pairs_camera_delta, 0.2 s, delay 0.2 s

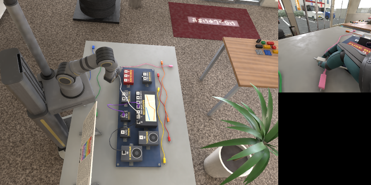R -186 -181 1450, -41 -15 90, 87 -37 33, 3, tips 13 27 104, 14 49 106, 6 37 54. Base. Camera 1184, 11 -51 -85

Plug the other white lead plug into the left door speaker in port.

position x=+56 y=-31 z=-57 rotation rx=-0.6 ry=+12.9 rz=-2.5 grip=-3 thumb thumb_x=+2 thumb_y=+11 thumb_z=-3 index index_x=+2 index_y=-12 index_z=-5 middle middle_x=+0 middle_y=+1 middle_z=-1 | base forward=+0 left=+0 turn_left=+0.0
